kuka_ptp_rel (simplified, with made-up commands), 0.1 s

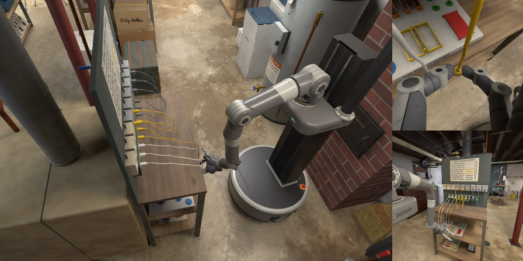R joints -5 96 3 93 62 -64 108, 564 -86 537, 52 -50 -69, -65 -76 6, 9, tips 0 -16 175, 30 118 163, 0 15 177, -30 118 162. Torso joints 814. Base. Camera 893 680 1919, -23 -59 -77, -95 32 3

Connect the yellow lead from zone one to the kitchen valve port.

PTP_REL {A1 -0.25, A2 -0.33, A3 -0.48, A4 1.12, A5 -0.74, A6 -0.50, A7 -0.19}
GRIP(0.0)
SET_index({index_x 0.0, index_y -1.9, index_z 1.5})
SET_ring({ring_x 0.0, ring_y -2.4, ring_z 2.0})
